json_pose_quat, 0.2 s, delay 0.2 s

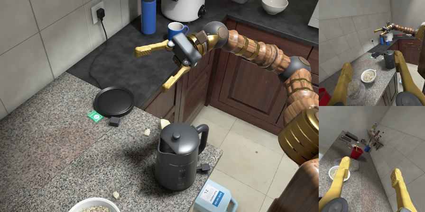R 346 -473 446, 90 42 -7, 42 -84 34, 100. L 430 62 471, -2 -100 -7, -100 2 1, 100. Camera 460 76 921, -16 -66 -73, -98 21 2
{"right": {"position": [0.346, -0.473, 0.446], "rotation": [0.030, -0.676, -0.282, -0.680], "gripper": 0.100}, "left": {"position": [0.430, 0.062, 0.471], "rotation": [0.491, 0.515, -0.519, 0.473], "gripper": 0.100}}

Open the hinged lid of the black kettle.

{"right": {"position": [0.337, -0.469, 0.428], "rotation": [0.033, -0.714, -0.292, -0.636], "gripper": 0.056}, "left": {"position": [0.429, 0.062, 0.470]}}
